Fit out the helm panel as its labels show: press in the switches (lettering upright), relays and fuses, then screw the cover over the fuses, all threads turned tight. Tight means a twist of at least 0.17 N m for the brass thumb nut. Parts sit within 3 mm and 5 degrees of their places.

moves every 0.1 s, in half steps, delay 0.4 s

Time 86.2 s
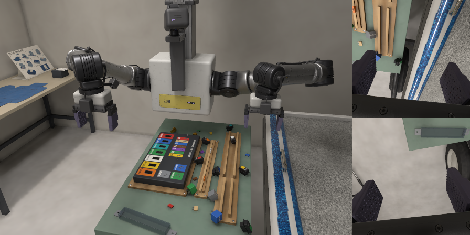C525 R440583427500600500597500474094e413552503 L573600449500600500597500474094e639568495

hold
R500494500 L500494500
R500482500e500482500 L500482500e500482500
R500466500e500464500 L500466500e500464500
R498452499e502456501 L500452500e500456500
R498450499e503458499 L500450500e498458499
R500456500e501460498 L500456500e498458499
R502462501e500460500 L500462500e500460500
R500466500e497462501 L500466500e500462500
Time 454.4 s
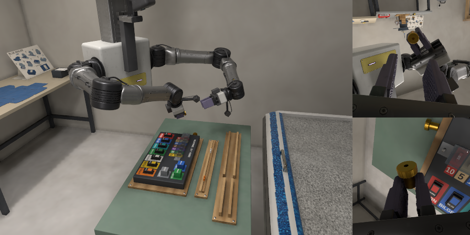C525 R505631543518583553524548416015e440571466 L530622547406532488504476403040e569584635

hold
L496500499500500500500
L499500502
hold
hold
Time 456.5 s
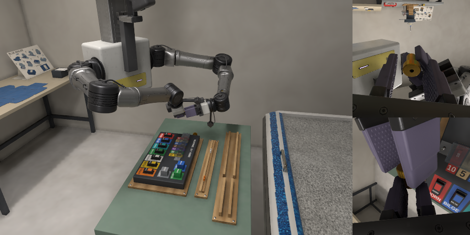C525 R505630542519581556518553417015e437573464 L511628542403525495500481402040e568590621

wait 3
R501500498500500500515
hold
hold
R500500500
hold
hold
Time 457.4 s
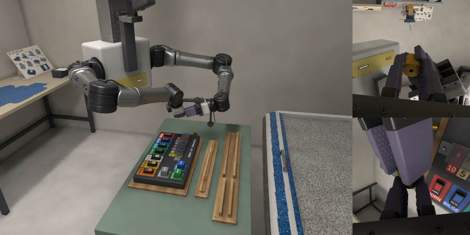C525 R505630542519581556518553417015e437573464 L511628542403525495500481402024e568590621

R498494496 L507498500
R496484488 L519494501
R490474476 L524496500503500492500
R479466464 L520502499507498476500
R457474446 L510512500512496457500
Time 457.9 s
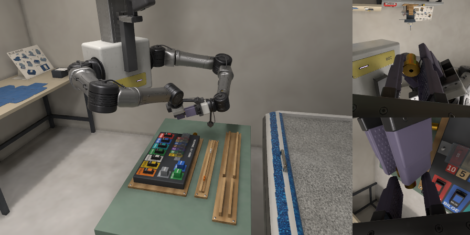C525 R505630542519581556518553417030e437573464 L511628542403525495500481402024e568590621

R432492430e404494464 L503522499515494442500
R423506431 L497530498516492434500
R437512447 L493532496515488431500e493410461
R462512470 L493532496514488432500e485402447
R486508488 L495532497513486431500
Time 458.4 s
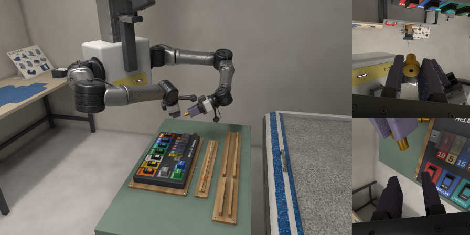C525 R498623532519581556518553417030e427571459 L516629542412548496498488401024e569584621

R497502498 L494534498510484432500e466416422
L494534498509484433500e466446422
R500500500 L497532498506486441500e472484428
L499526497501488455500e481510446
L501522498500492471500e490520464
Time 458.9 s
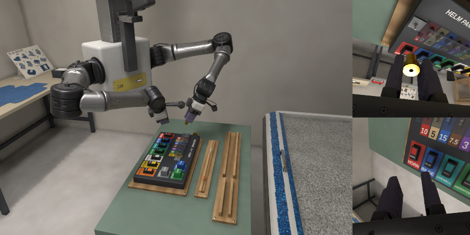C525 R486626522519581556518553417030e409572454 L514638541460591498507501400024e566560609

L502520501e497516483
L500514500
L500508500
hold
hold
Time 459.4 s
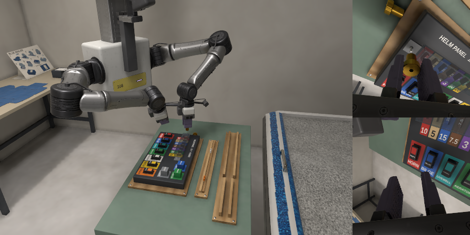C525 R486626522519581556518553417030e409572454 L513646541501600500517499401023e560555593

hold
L500504500501500498504e501510498
L498508499e502518497
L498508499e504522501
L500506500e507522507
L502508501
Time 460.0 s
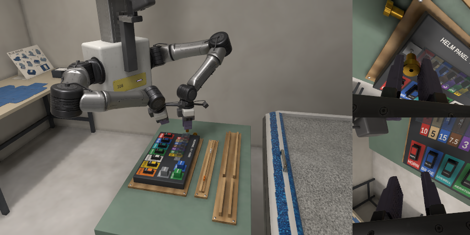C525 R486626522519581556518553417030e409572454 L514648541500600500517499401023e560557592

L500506500
L500504500
L500504500
hold
L500502500
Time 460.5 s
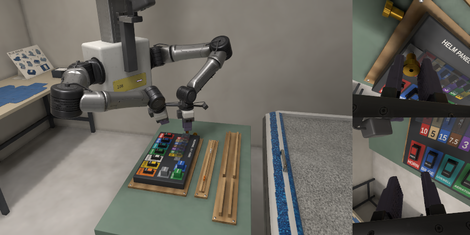C525 R486626522519581556518553417030e409572454 L513650541501600500517500401024e561562592

hold
hold
hold
L500504500
L500508500500508500500
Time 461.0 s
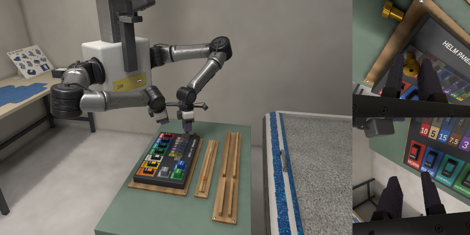C525 R486626522519581556518553417030e409572454 L513651541501600500517500401024e561562592

L500508500500546500500
L500506500500586500500e498494496
L500504500500604500500
L500504500500608500500e496490495
L500504500500608500500
L500506500500608500500e502506501
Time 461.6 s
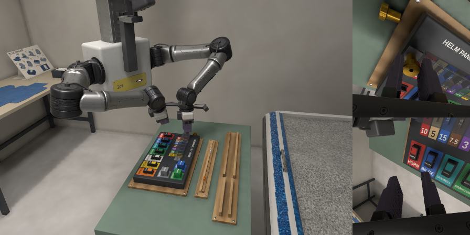C525 R486626522519581556518553417030e409572454 L513652541501600500502500400023e561563592

L500504500500610500500e504516505
L500504500500610500500
L500504500500608500500
L500504500500608500500e496492495
L500504500500608500500
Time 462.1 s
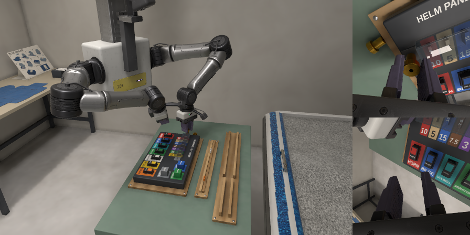C525 R486626522519581556518553417030e409572454 L513652541500600499417500444023e560561591

L500504500500610500500e502508501
L500504500500610500500e506518506
L500504500500608500500
L500504500500610500500
L500504500500610500500e496492492
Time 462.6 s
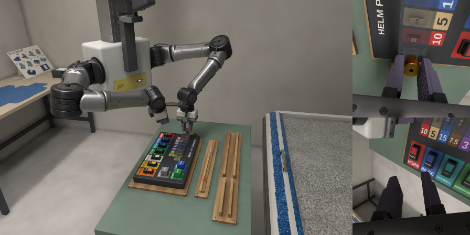C525 R487626522519581556518553417030e409572454 L513652541499600499409500542023e560561591

L500504500500608500500
L500504500500608500500
L500504500500610500500e494492491
L500504500500610500500e503512502
L500504500500608500500
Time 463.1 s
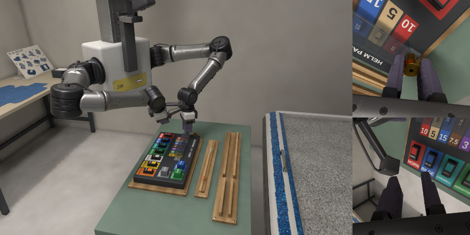C525 R486625522519581556518553417030e409572454 L514652541499600500490500599023e561562592

L500504500500608500500
L500504500500608500500
L500504500500610500500
L500504500500610500500e494490491
L500504500500602500500
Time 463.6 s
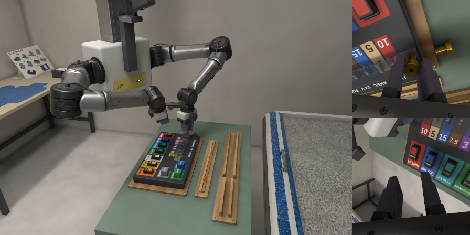C525 R486626522519581556518553417030e409572454 L513652541499600501579500561023e561562591

L500504500500564500500
hold
hold
hold
L500506500500500500510
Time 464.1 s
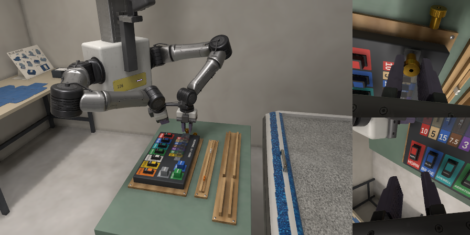C525 R486626522519581556518553417030e409572454 L513652541500600501594500465023e560560590

hold
hold
hold
hold
hold
L500498500500476500500
